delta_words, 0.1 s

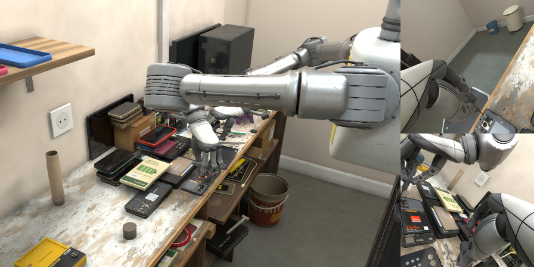R 73 622 1165, -40 91 -14, -86 -42 -29, 12, tips 16 31 122, 18 71 124, 7 47 80, -11 44 71. L 42 626 964, 3 100 -9, -55 9 83, 1, tips 17 -43 133, 26 -59 136, 7 -60 135, -11 -65 130. Camera 710, 2 46 89, 100 -5 0

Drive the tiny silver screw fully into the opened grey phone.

R right 0 close 1t500500500i500499500m500500500r501500500 L down 1 close 1t503487495i497511496m500502499
